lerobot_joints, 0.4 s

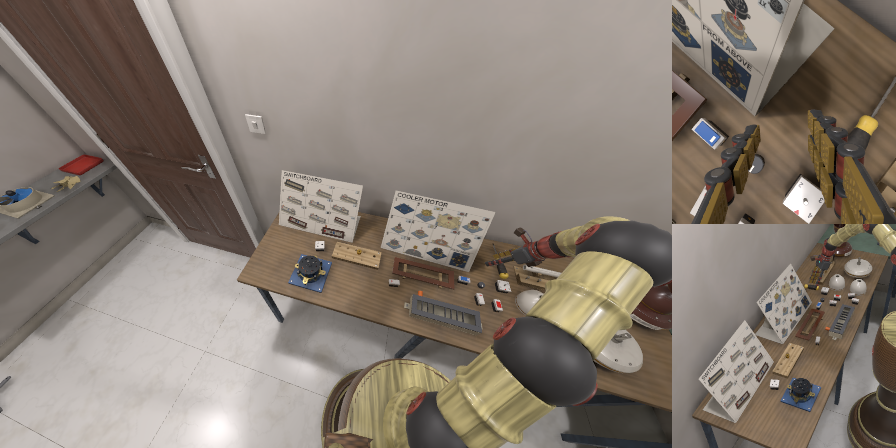R joints 47 42 17 76 31 44 83, 595 -451 122, 32 18 -93, 48 -88 -1, 48. Torso joints 271. Base. Camera 55 189 959, 64 5 -77, 7 -100 0
{"j1.pos": 46.5, "j2.pos": 42.3, "j3.pos": 16.8, "j4.pos": 75.6, "j5.pos": 30.8, "j6.pos": 44.1, "j7.pos": 82.5, "grip.pos": 36, "t1.pos": 270.9, "forward.pos": 0.0, "left.pos": 0.0, "turn_left.pos": 0.0}

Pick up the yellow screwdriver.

{"j1.pos": 49.2, "j2.pos": 46.4, "j3.pos": 16.3, "j4.pos": 72.5, "j5.pos": 35.1, "j6.pos": 33.5, "j7.pos": 102.1, "grip.pos": 36, "t1.pos": 270.9, "forward.pos": 0.1, "left.pos": -0.1, "turn_left.pos": 0.0}
